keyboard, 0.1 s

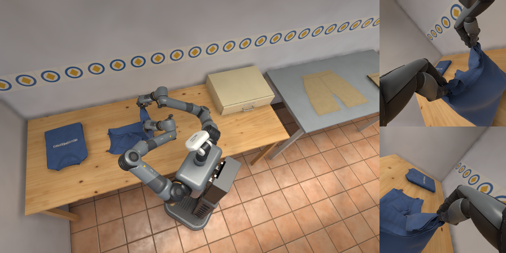R -246 1291 874, -28 96 -1, -96 -28 -1, 0, tips 14 40 124, 24 48 124, 6 53 125, -13 47 121. L -181 1290 701, -27 96 6, 93 28 -22, 0, tips 15 -38 123, 24 -51 125, 6 -51 125, -13 -48 121. Base. Camera 2379, 7 87 49, 100 -8 0

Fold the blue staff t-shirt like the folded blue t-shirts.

R> d9 w7 e1 L> d6 w6 e1 B 0 0 1.1
